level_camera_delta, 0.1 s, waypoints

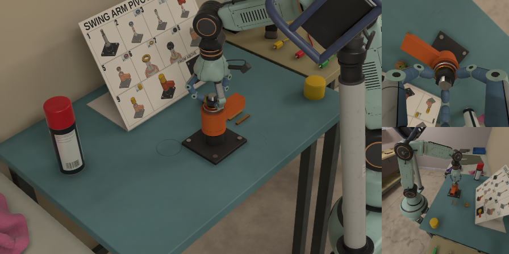R 12 949 1281, 0 100 1, -65 1 -76, 44, tips 0 -30 132, 26 14 133, -26 15 133. Base. Camera 1104, -3 63 78, 100 5 0

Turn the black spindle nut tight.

R500500501500447499499t500500500i500500500m500501499 B500500500
